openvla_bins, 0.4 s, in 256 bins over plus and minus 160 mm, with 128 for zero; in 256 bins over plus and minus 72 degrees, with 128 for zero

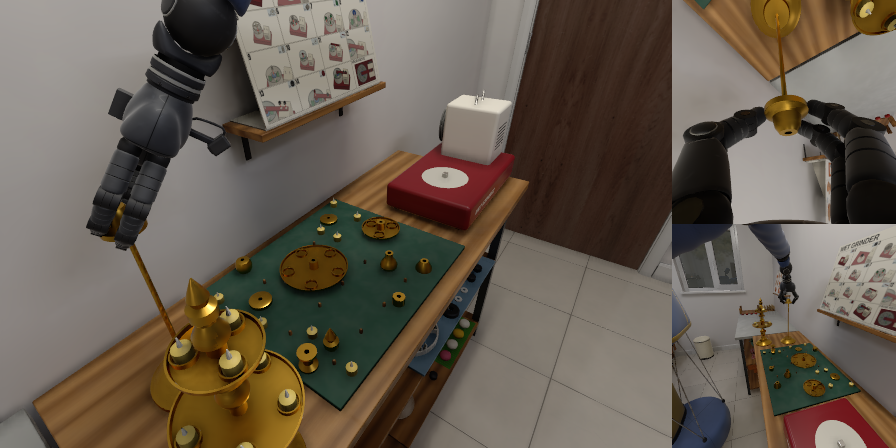R -279 -9 470, -49 83 26, 30 44 -85, 44, tips 0 -34 176, 15 38 178, -15 27 176. Base. Camera 1373, -5 -82 -57

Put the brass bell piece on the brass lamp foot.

129 136 134 128 128 128 48 128 128 128 128 128 128 128 128 128 128 128 128
